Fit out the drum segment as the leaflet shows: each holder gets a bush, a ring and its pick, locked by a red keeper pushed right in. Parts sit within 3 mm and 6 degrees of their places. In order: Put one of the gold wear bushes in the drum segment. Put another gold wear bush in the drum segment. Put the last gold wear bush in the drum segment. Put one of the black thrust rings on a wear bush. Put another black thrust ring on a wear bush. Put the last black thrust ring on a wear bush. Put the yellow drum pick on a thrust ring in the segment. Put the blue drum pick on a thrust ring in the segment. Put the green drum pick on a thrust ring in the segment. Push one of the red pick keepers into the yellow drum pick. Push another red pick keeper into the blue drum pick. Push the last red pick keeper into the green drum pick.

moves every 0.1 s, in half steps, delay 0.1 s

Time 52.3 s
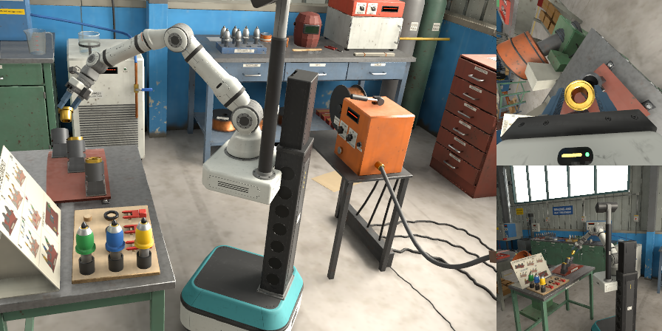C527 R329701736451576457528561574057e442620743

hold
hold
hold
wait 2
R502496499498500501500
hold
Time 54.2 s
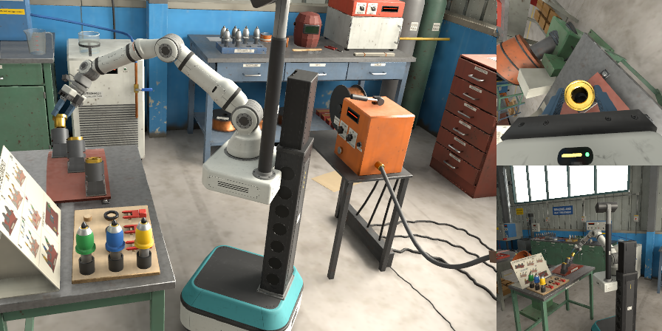C527 R320711739452576457530561574057e434630746

R507516484
R508520479
R509526472
R510528471
R509522476
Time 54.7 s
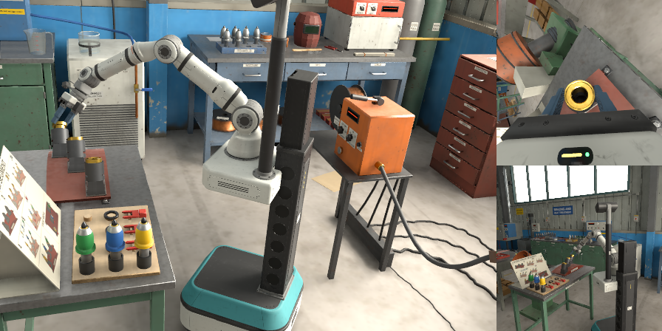C527 R322717734452576457530561574057e433631744

R506510487
hold
hold
R502500499500500500515
R503498501
hold
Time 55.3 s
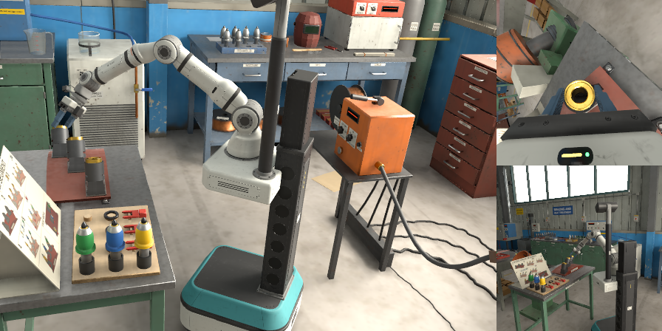C527 R322719732451576457530561574057e432631743

hold
hold
hold
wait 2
R503482512
R508464521501502502500
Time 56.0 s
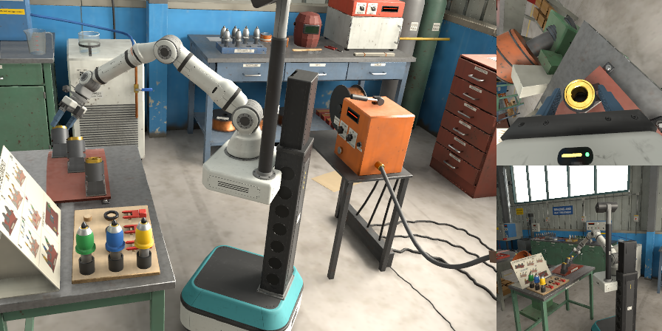C527 R323719732451576457530561574072e432631743

R533454508502506503500
R560458480503510505500
R578466451503508505500
R583478437504504502500
R584488429506502499500
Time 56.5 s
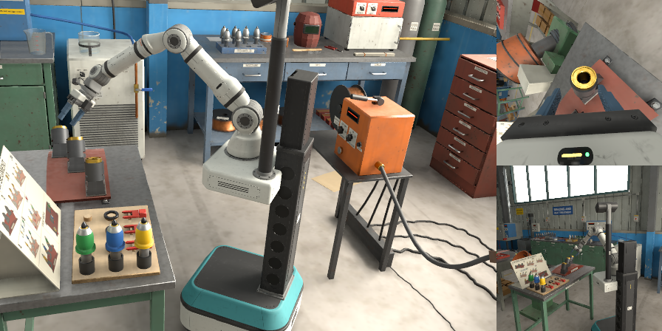C527 R333710730446575461532560573072e443617740

R583490425507502500500
R582492423508500502500
R581494424510498501500
R578496423510496501500
R578496419511494503500
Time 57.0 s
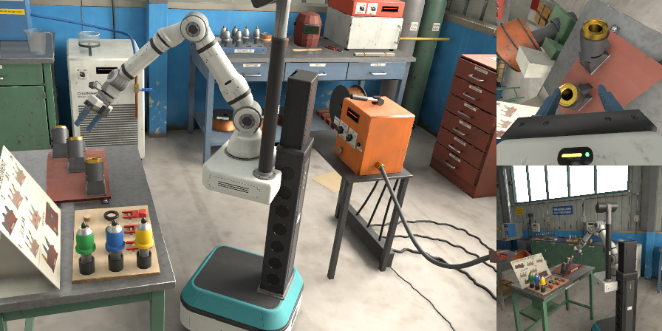C527 R355707711445577467532556577072e459604729

R576498417512494505500
R573500415514492503500
R569504412514490503500
R566506412514488503500
R564510408515488505500
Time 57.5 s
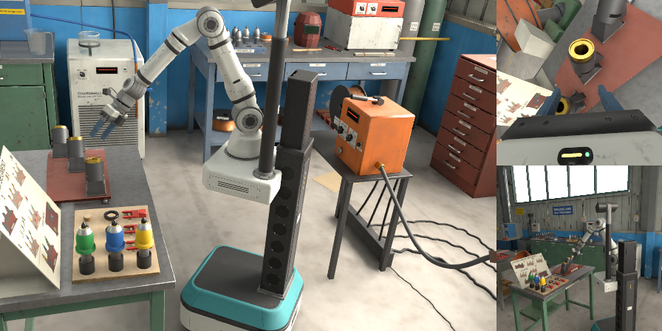C527 R374707689444578472525548584072e473597719

R560512406516486504500
R555516405516486504500
R550518405516486504500
R547520402516486504500
R540522399517486506500
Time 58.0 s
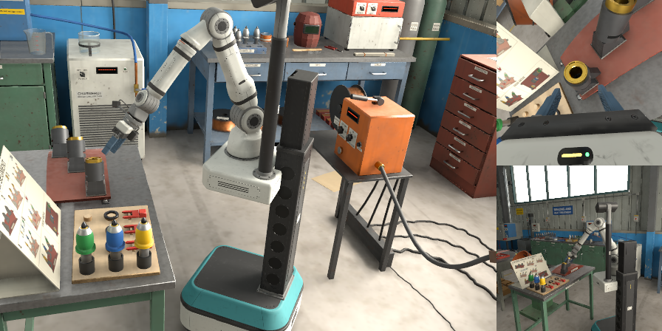C527 R390710665443579477513536593072e479596709

R535528398517486506500
R528532398515486505500
R523536398515488505500
R518540401516492507500
R515550407518494508500
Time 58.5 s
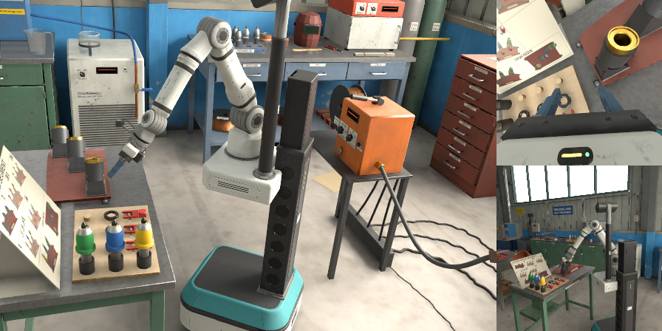C527 R398718639442579483500522598072e477602692

R511560417519498505500
R507566438518500503500
R502564460517502501500
R499552482514504501500
R499536494510504501500
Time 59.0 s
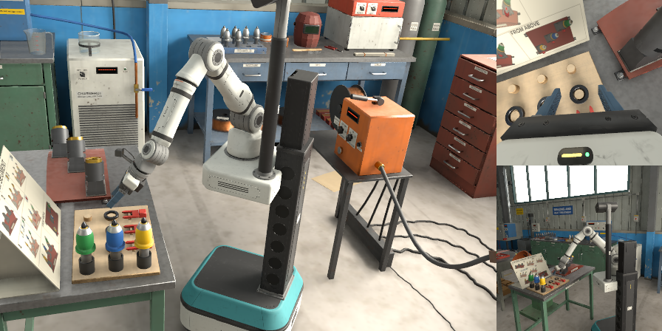C527 R401733620439579495498505600072e472616672

R499518498
hold
hold
R499500503
hold
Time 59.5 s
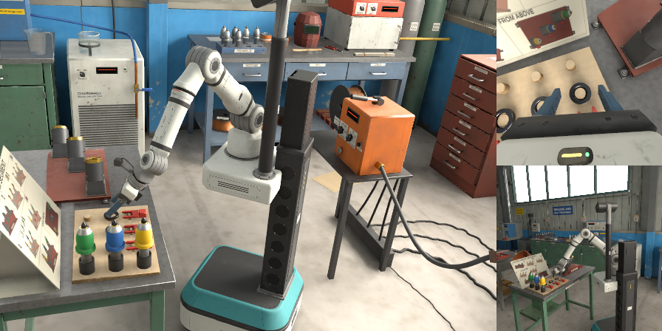C527 R401738619438578500500500600072e471620668

hold
hold
hold
R497512499500500500492
R493526500
R491530501
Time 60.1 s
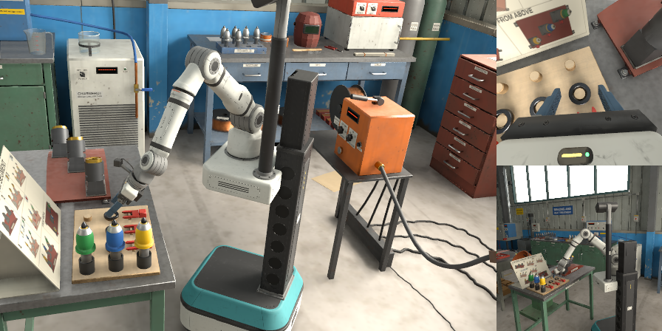C527 R400740620438578500500500600068e470620667

R492524502
R497512502
hold
hold
hold
R500500500500500500471
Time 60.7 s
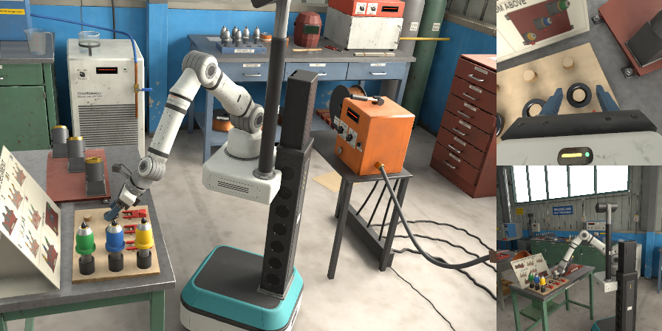C527 R399744620438579500500500600064e468624665

hold
hold
hold
hold
hold
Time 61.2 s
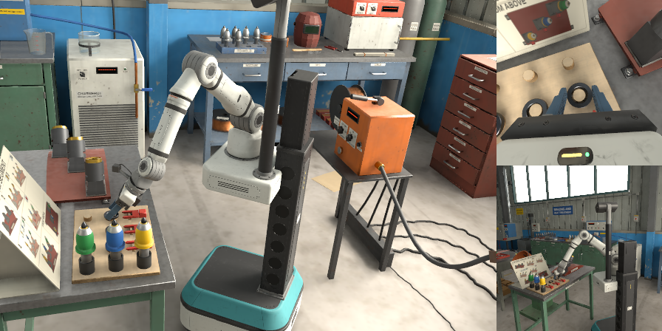C527 R399744620438579500500500600047e468624665

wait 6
R500480500499496498500
R500454500496492498500
R497424502492484498500
R494408506485476498500
R487404522483472499500
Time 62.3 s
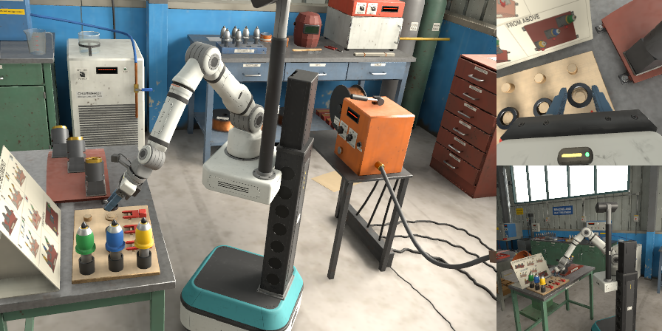C527 R399733620439579491491504600047e470618671

R480408540485472498500
R470424560486478497500
R463438575487482498500
R458450586490484499500
R457458588491484501500
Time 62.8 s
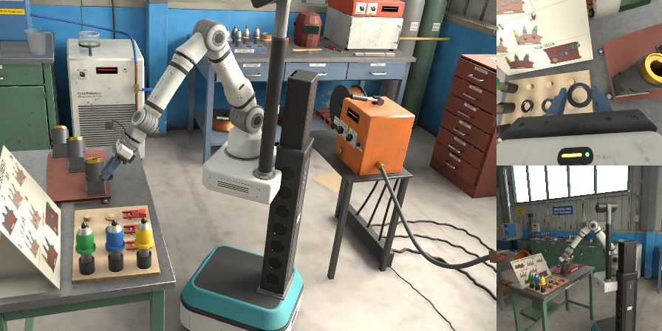C527 R392713634445578469471518594047e474603693

R454468590491486501500
R453474593491488501500
R453484593491488501500
R455494589492488502500
R461510572494492501500
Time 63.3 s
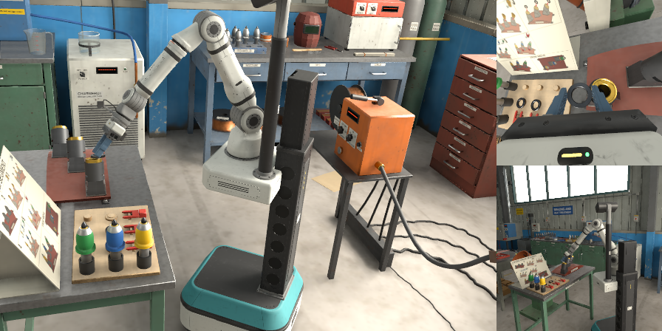C527 R379706657450574456460525588047e472599709

R471524550496494500500
R484530524
R491524505
R499514498
hold
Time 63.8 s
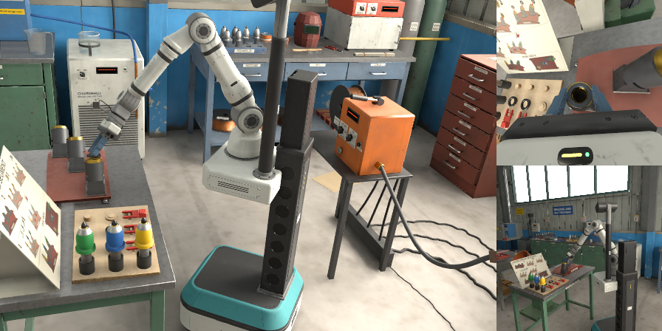C527 R374712666451573452456527586047e464602713

hold
hold
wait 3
R498502497
R497506495498498501500
R497510495
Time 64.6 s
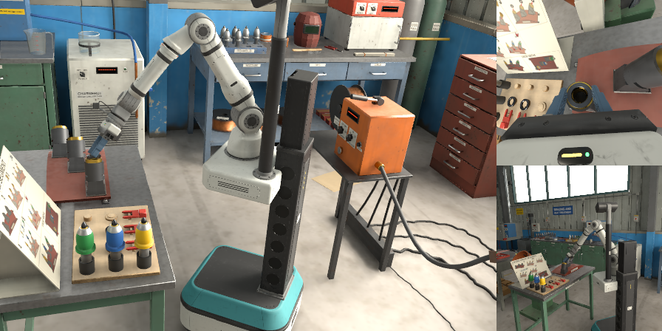C527 R374713665451573452456527586047e464602713

R499510498
R501508497
R502508496
hold
hold
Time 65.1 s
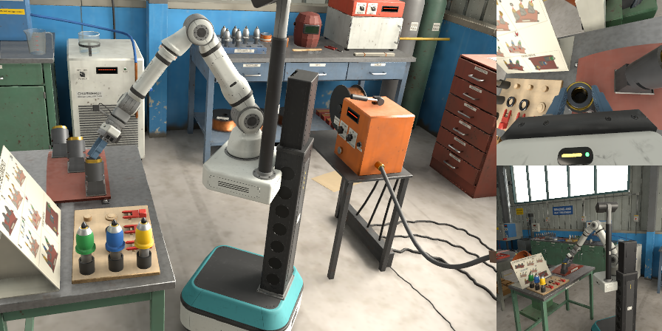C527 R374714665451572451455527585047e462603712

hold
R501504497502500499521
R501500497
R501500497
hold
hold
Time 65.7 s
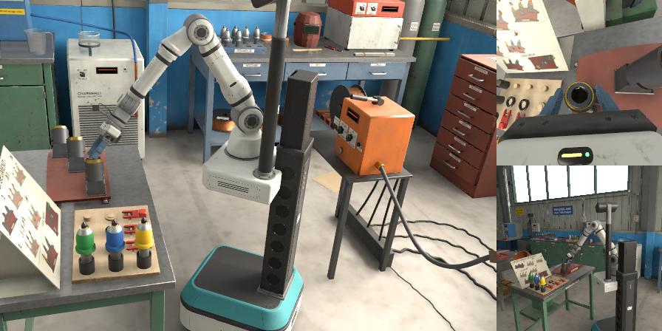C527 R374714665451572451455527585068e463603712

hold
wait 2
R503482510
R511464510500502500500
R533462490504502500500
R554474458509500499500
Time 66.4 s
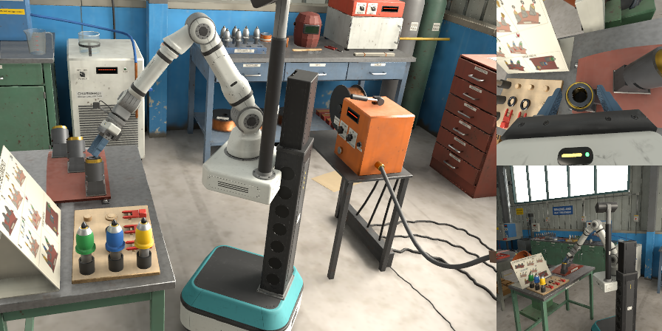C527 R374711666451572452456527586068e465601713

R566492431511496498500
R569506420511494498500
R564516413511492498500
R561522410512492500500
R555528409512492500500
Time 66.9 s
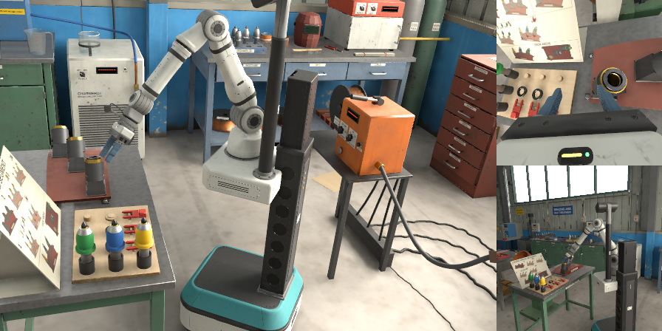C527 R390709650453577457453520586068e475598707

R550532408510494501500
R543536407510494501500
R538540408509494504500
R533544406509496507500
R525548406507498508500
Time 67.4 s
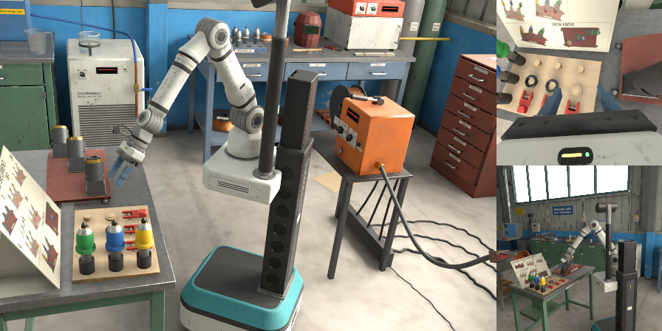C527 R403718626454580462448510585068e476602692

R517552406505498509500
R511554412502500508500
R504552425502502508500
R500548442502504508500
R496540465
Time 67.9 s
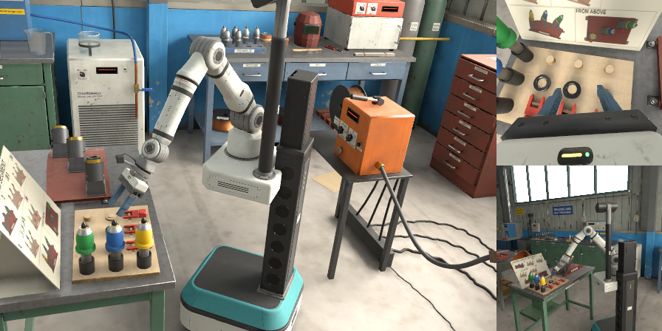C527 R407732603448579466448502585068e473615672

R494530482502502503500
R496516493501502502500
hold
hold
hold
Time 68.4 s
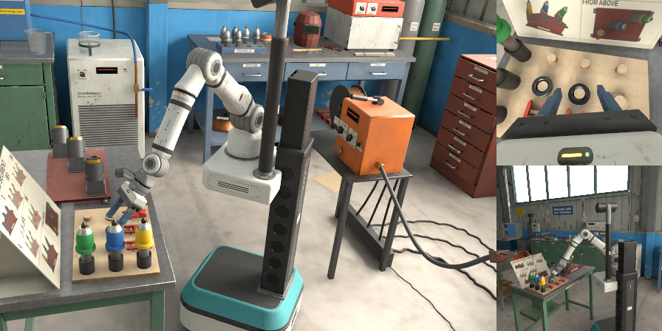C527 R407739598445578468450500586068e472621666

hold
hold
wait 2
R498514497500500500496
R495528496
R494532494
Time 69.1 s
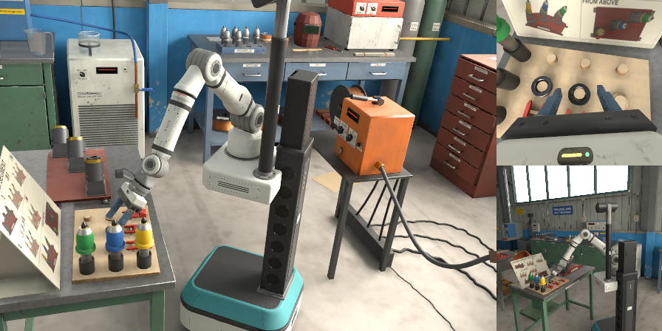C527 R407740598445578468449500586068e471621665

R495524496
R498512497
hold
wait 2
R501500502500500500471
hold
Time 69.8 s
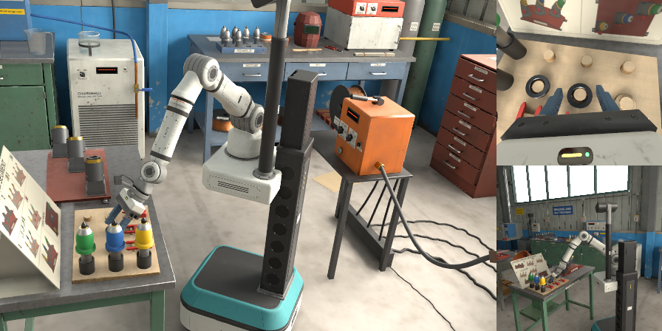C527 R406744597445578468450500586064e469625663

R500500500
hold
hold
hold
hold
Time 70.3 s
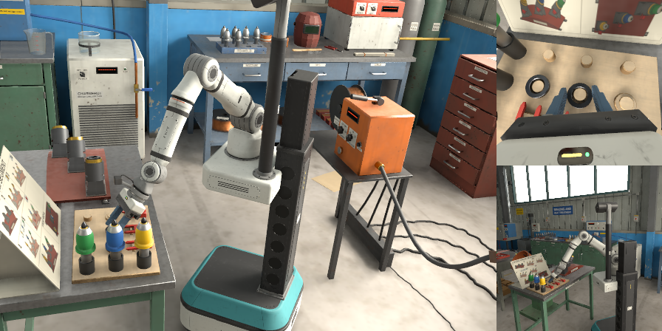C527 R406744597445577468450500586048e469625663

hold
R500478500497500499500
R500454500495500499500
R496424509490498499500
R491408520486498497500
R480402537484500493500
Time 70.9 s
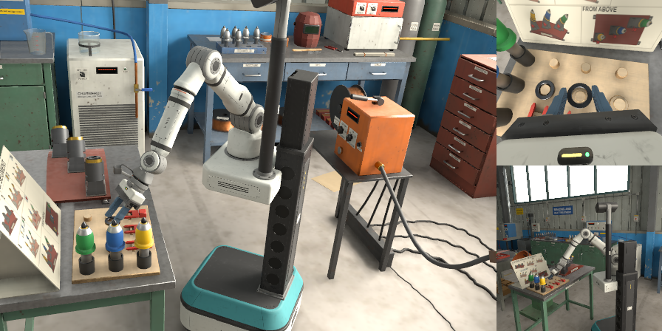C527 R405734598446576464449504586048e471620667

R470410555486502492500
R461426572487504494500
R456440582489508493500
R454452590490510492500
R452456591491512493500
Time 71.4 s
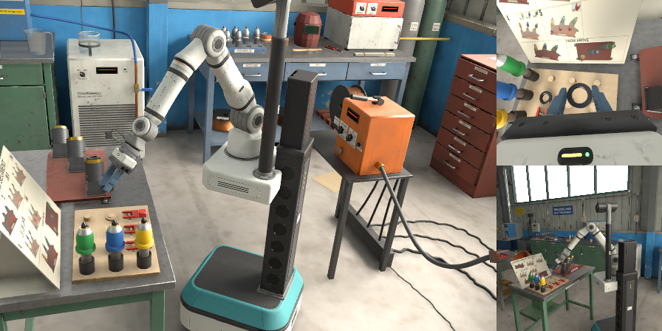C527 R396713614450575457453518586048e473606686

R451460594491512493500
R451464594491512493500
R451470597491512493500
R448472596490512494500
R449476598490512494500
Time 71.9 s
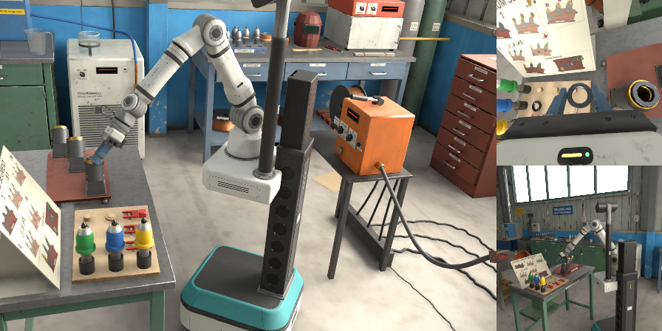C527 R383704639450574456463528589048e473600701

R447480599491512493500
R447486599491514493500
R447490599491514493500
R447494599491512493500
R447498599491512493500
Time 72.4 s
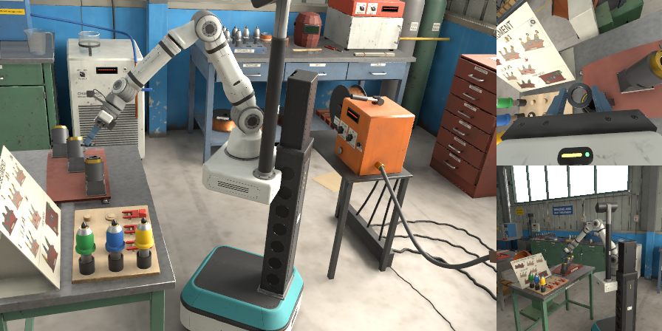C527 R369700664449573455475538589048e469599712

R447502599491512493500
R447506599492512495500
R447512599492510495500
R449516593492510495500
R455524580492508495500
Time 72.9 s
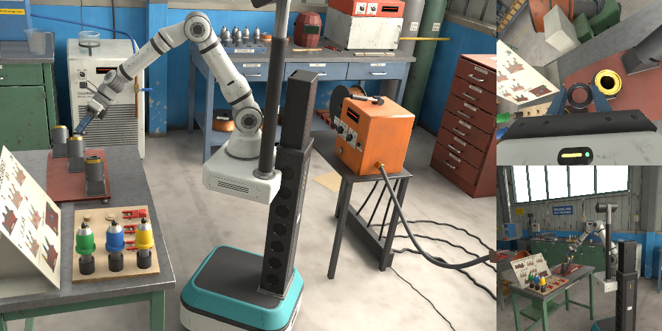C527 R355702690449573454486545588048e461603722

R464528561495506496500
R476532533496504498500
R487528510
R497518499
hold
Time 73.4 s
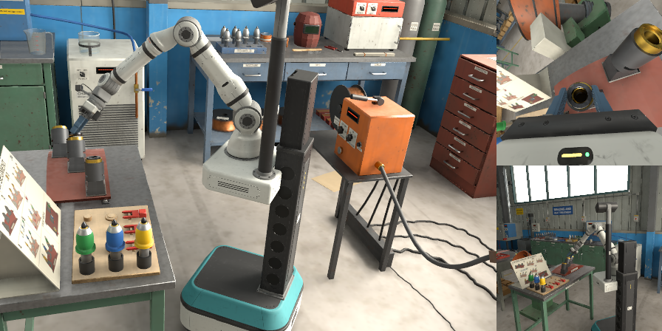C527 R348709700449572454491549587048e452609728

hold
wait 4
R499502498
R498506497
R500508496
R500508496
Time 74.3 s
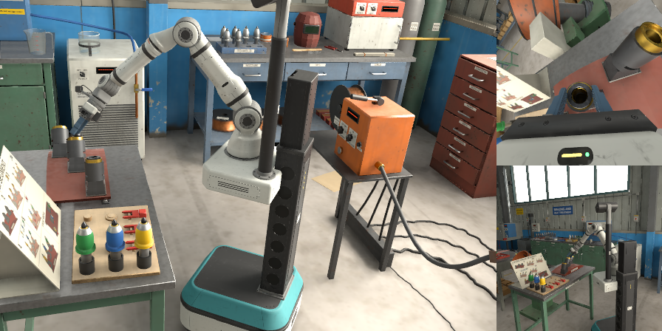C527 R347710700449573454491549587048e451610728

R501508495
R501508495
hold
hold
hold
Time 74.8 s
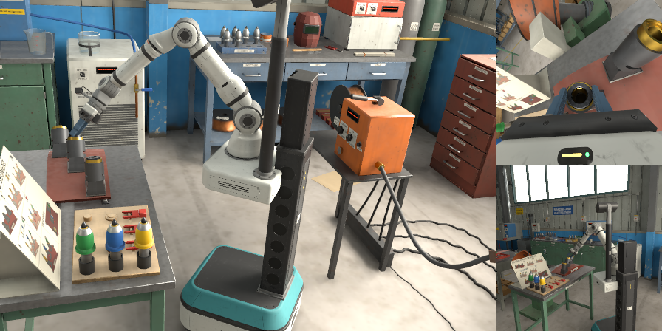C527 R347711699448572454491549586048e450610727

R501504497502500499520
R502502499
hold
R501500497
hold
hold
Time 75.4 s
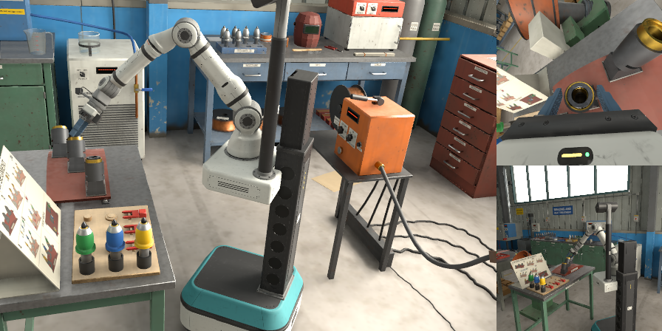C527 R347711699449572454491549587068e450610727

hold
hold
R504480511
R510460513502502503500
R525450483504502507500
R541454440505498509500
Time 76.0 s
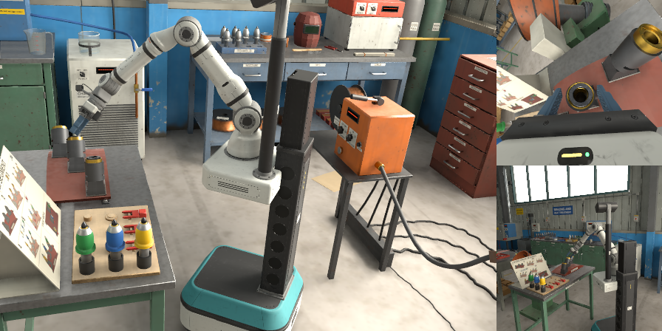C527 R348707701448572455491548587068e453608728

R549464410508494509500
R553474401508490509500
R553480397507490508500
R553484397506490506500
R553486397509488507500
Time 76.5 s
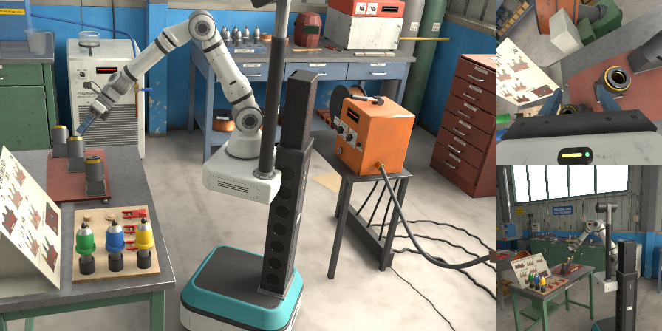C527 R360698680444571456483542589068e466600719

R553490397509488507500
R553496397507488508500
R553500397507488508500
R553504397508488505500
R553510397508488505500
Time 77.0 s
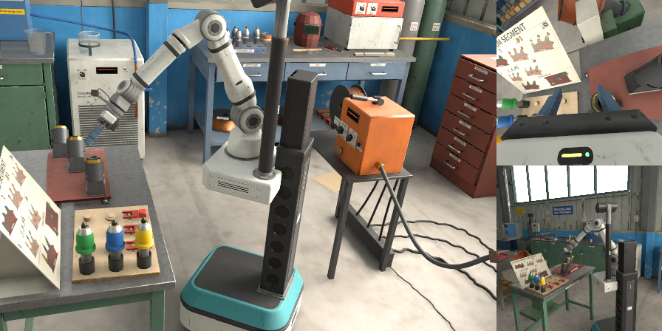C527 R374697653444570455472534590068e474598710

R553516397508488505500
R552522399509488504500
R552528399509488504500
R550534400510488506500
R549540403512490505500
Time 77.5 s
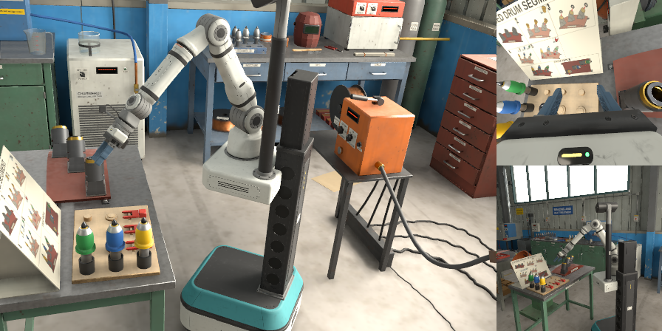C527 R388701627446572456461526589068e476600698

R549546406511492503500
R546552410511492503500
R545558411511492503500
R544560413512492505500
R544562413512492505500
